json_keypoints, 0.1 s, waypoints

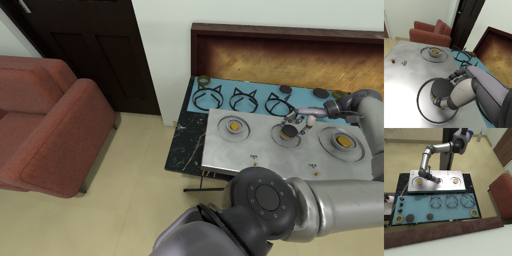R 112 -534 829, -4 52 -85, 100 9 0, 31, tips 12 10 104, 12 68 105, 5 38 53, -8 36 47. Base. Head -40 55. Camera 104 -49 1294, 44 -37 -82, -64 -77 0
{"arm": {"points": [117.7, -596.1, 931.7, 87.2, -536.0, 829.2, 137.6, -531.6, 829.3], "thumb": [12.2, 9.5, 104.4], "index": [12.3, 67.7, 105.4], "middle": [5.3, 37.7, 52.6], "ring": [-8.3, 35.6, 46.6]}, "base": [0.0, 0.0, 0.000], "head": [-0.698, 0.960]}

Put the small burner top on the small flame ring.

{"arm": {"points": [117.1, -595.4, 931.8, 94.0, -535.4, 828.8, 130.6, -532.2, 829.0], "thumb": [12.2, 12.0, 104.4], "index": [12.4, 65.2, 105.4], "middle": [5.3, 37.2, 53.3], "ring": [-8.3, 35.2, 46.9]}, "base": [0.6, 0.4, 0.000], "head": [-0.696, 0.960]}
